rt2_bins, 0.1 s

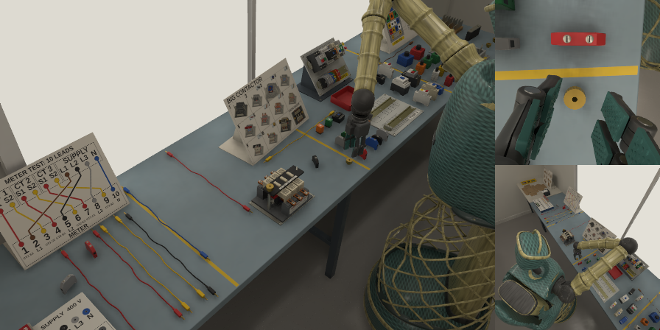R 475 -47 81, 0 0 -100, -72 69 0, 42. Base. Camera 400 1469 1298, 25 -70 -67, -94 -33 0

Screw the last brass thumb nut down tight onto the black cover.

0 129 128 119 128 128 129 181 128 128 128
